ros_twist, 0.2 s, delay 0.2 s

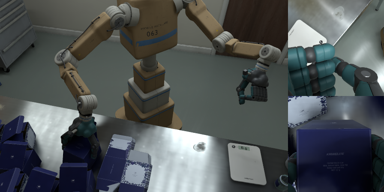R 423 -677 89, 18 -37 -91, -85 -53 5, 120, tips 0 -79 180, 43 67 183, 14 67 183, -14 67 183, -43 67 183. L 692 146 231, 13 -50 -86, -98 6 -19, 0, tips 0 -2 178, 43 -12 148, 14 -12 148, -14 -12 148, -43 -12 148. Camera 1139 -732 1125, -60 36 -72, 52 85 0

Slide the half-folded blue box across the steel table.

right_twist: {linear: {x: 0.000, y: 0.000, z: 0.000}, angular: {x: 0.00, y: 0.00, z: 0.00}}
right_gripper: {position: 0.103}
right_thumb: {thumb_x: 0.000, thumb_y: 0.022, thumb_z: 0.000}
right_index: {index_x: 0.000, index_y: -0.011, index_z: 0.000}
right_middle: {middle_x: 0.000, middle_y: -0.011, middle_z: 0.000}
right_ring: {ring_x: 0.000, ring_y: -0.011, ring_z: 0.000}
right_little: {little_x: 0.000, little_y: -0.011, little_z: 0.000}
left_twist: {linear: {x: 0.000, y: 0.000, z: 0.000}, angular: {x: 0.00, y: 0.00, z: 0.00}}
left_gripper: {position: 0.000}
left_thumb: {thumb_x: 0.000, thumb_y: 0.000, thumb_z: 0.000}
left_index: {index_x: 0.000, index_y: 0.000, index_z: 0.000}
left_middle: {middle_x: 0.000, middle_y: 0.006, middle_z: -0.002}
left_ring: {ring_x: 0.000, ring_y: 0.006, ring_z: -0.002}
left_little: {little_x: 0.000, little_y: 0.003, little_z: -0.006}
